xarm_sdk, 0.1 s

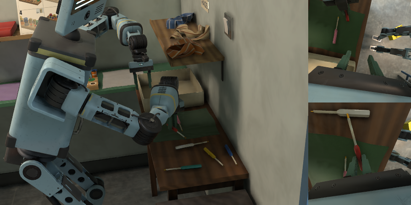R 476 -16 49, 0 0 -100, -93 -37 0, 14. L 376 163 181, 1 -31 -95, -100 -1 -1, 51. Base. Camera 254 -1623 994, 8 89 -45, 99 -13 -8
right.set_servo_cartesian([475.5, -16.1, 48.8, -179.9, -0.1, -68.1])
right.set_gripper_position(108)
left.set_servo_cartesian([376.1, 162.8, 180.6, -179.6, -18.2, -89.8])
left.set_gripper_position(395)
base.move(0.0, 0.0, 0.0)

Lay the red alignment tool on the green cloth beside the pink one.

right.set_servo_cartesian([481.0, 21.8, 48.8, -179.4, -0.3, -76.6])
right.set_gripper_position(74)
left.set_servo_cartesian([376.0, 163.0, 180.2, -179.6, -18.2, -89.7])
